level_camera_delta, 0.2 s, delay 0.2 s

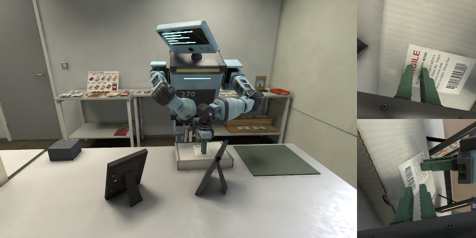R 108 452 973, 1 43 -90, 3 -90 -43, 12. L 126 468 867, 0 100 0, -7 0 100, 13. Base. Camera 536, 0 32 95, 100 0 0

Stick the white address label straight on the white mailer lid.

R452485503505475486509 L501490502500500500499 B500500500
